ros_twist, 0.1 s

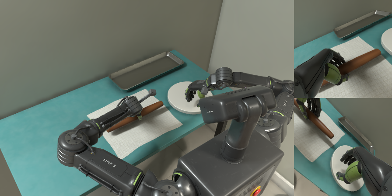R 414 -252 75, 0 0 -100, 98 20 0, 36, tips 15 22 124, 21 72 125, 4 72 126, -12 73 122, -28 75 110. L 515 -4 45, -3 -36 -93, -100 7 1, 30, tips 14 -23 124, 21 -69 125, 4 -68 125, -13 -66 123, -28 -66 109. Base. Camera -240 507 974, 59 -44 -67, -57 -82 3

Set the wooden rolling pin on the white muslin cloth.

right_twist: {linear: {x: 0.000, y: 0.000, z: 0.000}, angular: {x: 0.00, y: 0.00, z: 0.00}}
right_gripper: {position: 0.036}
right_thumb: {thumb_x: 0.000, thumb_y: 0.000, thumb_z: 0.000}
right_index: {index_x: 0.000, index_y: 0.000, index_z: 0.000}
right_middle: {middle_x: 0.000, middle_y: 0.000, middle_z: 0.000}
right_ring: {ring_x: 0.000, ring_y: 0.000, ring_z: 0.000}
right_little: {little_x: 0.000, little_y: 0.000, little_z: 0.000}
left_twist: {linear: {x: -0.005, y: 0.001, z: -0.055}, angular: {x: 0.00, y: 0.00, z: 0.00}}
left_gripper: {position: 0.015}
left_thumb: {thumb_x: 0.000, thumb_y: 0.000, thumb_z: 0.000}
left_index: {index_x: 0.000, index_y: 0.000, index_z: 0.000}
left_middle: {middle_x: 0.000, middle_y: 0.000, middle_z: 0.000}
left_ring: {ring_x: 0.000, ring_y: 0.000, ring_z: 0.000}
left_little: {little_x: 0.000, little_y: 0.000, little_z: 0.000}
cmd_vel: {linear: {x: 0.000, y: 0.000}, angular: {z: 0.00}}
